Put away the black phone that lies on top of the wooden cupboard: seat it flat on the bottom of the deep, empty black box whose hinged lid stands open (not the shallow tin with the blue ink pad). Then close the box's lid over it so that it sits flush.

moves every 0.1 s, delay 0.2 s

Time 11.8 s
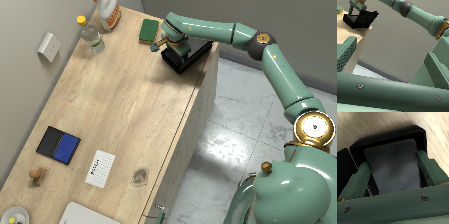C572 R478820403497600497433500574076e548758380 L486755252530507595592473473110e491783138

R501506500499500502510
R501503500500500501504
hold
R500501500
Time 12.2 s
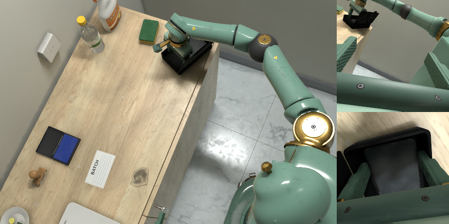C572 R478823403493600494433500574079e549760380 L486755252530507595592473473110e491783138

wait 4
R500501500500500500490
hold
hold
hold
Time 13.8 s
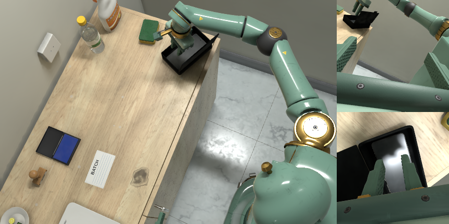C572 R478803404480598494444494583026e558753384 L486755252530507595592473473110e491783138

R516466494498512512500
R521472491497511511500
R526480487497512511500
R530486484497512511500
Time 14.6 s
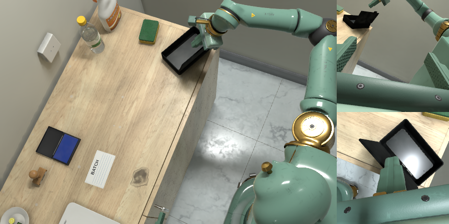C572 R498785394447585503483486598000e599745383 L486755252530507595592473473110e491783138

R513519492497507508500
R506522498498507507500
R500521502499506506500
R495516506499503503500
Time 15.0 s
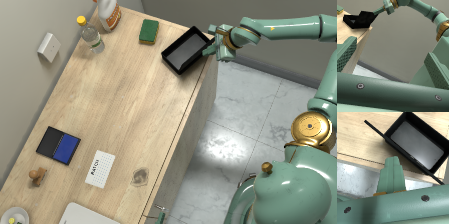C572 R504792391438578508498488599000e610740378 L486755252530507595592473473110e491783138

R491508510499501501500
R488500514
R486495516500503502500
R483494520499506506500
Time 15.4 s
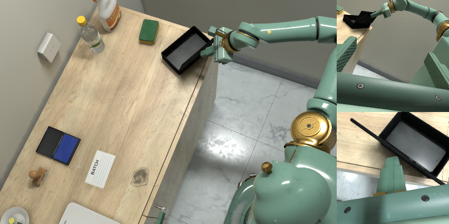C572 R501796395436576509501490599000e607742379 L486755252530507595592473473110e491783138

R479498523498509509500
R476505527498511510500
R476511527498512511500
R479515524498513511500
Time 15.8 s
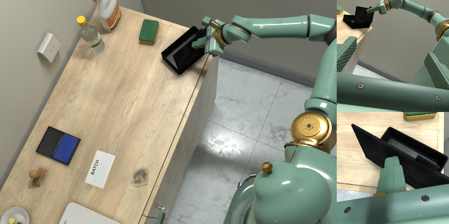C572 R492796405429569515515493599000e601746382 L486755252530507595592473473110e491783138

R483518520499511510500
R487520515499509509500
R491521511499506506500
R493520508
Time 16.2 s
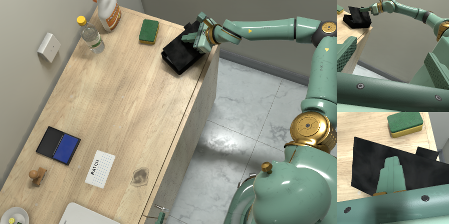C572 R484804413424559526531499595000e594751384 L486755252530507595592473473110e491783138

R495518506
R497516504
R501502501501500500519
R506482498
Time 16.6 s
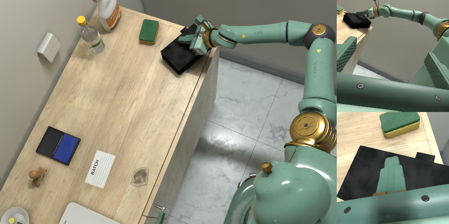C572 R481812416423558527533500594000e590756384 L486755252530507595592473473110e491783138

R514468495500501500540
R524463491500500500540
R529467489500500500540
R528474489500500500540
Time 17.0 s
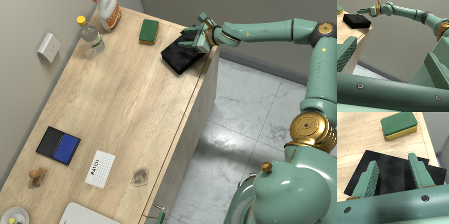C572 R487801414423557528534499594059e598749383 L486755252530507595592473473110e491783138

R520483492500499500522
R509493496
hold
hold
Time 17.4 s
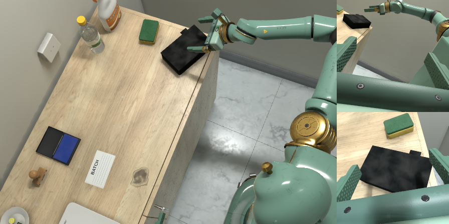C572 R496793411423557528533499594110e606743380 L486755252530507595592473473110e491783138

hold
hold
R500499500
hold
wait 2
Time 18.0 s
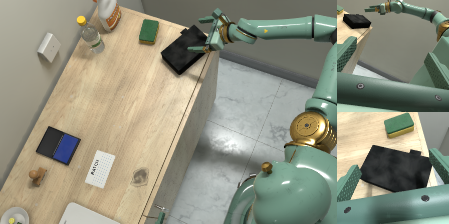C572 R495794411423557528533499594110e606743380 L486755252530507595592473473110e491783138

hold
hold
hold
hold
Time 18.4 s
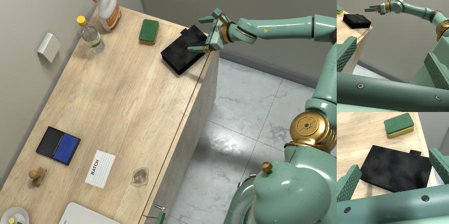C572 R495794411423557528533499594110e606743380 L486755252530507595592473473110e491783138

hold
hold
hold
hold
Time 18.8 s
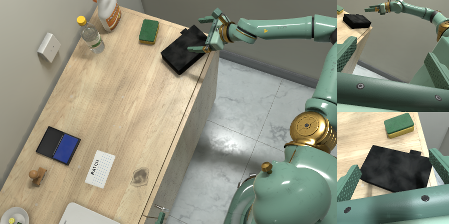C572 R495794411423557528533499594110e606743380 L486755252530507595592473473110e491783138

done
